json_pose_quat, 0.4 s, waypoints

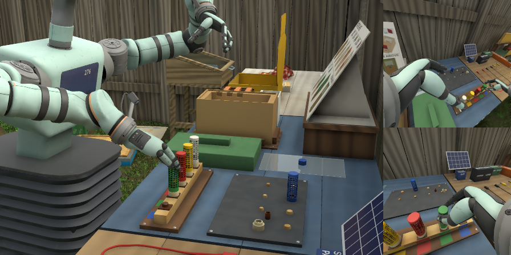R 515 -238 961, 36 58 -73, 85 -53 -1, 13, tips 12 21 104, 12 55 106, 5 37 60. L 481 86 1185, -9 -78 -62, -99 2 13, 81, tips 13 10 103, 18 -89 104, 3 -89 105. Base. Camera 926 -1178 1351, -35 89 -29, 93 36 0
{"right": {"position": [0.515, -0.238, 0.961], "rotation": [0.179, -0.814, -0.451, -0.318], "gripper": 0.013, "thumb": [0.012, 0.021, 0.104], "index": [0.012, 0.055, 0.106], "middle": [0.005, 0.037, 0.060]}, "left": {"position": [0.481, 0.086, 1.185], "rotation": [0.347, 0.651, -0.623, 0.260], "gripper": 0.081, "thumb": [0.013, 0.010, 0.103], "index": [0.018, -0.089, 0.104], "middle": [0.003, -0.089, 0.105]}, "base": [0.000, 0.000, 0.000]}

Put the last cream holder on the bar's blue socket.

{"right": {"position": [0.515, -0.239, 0.965], "gripper": 0.020, "thumb": [0.013, 0.016, 0.104], "index": [0.013, 0.063, 0.105], "middle": [0.005, 0.037, 0.061]}}
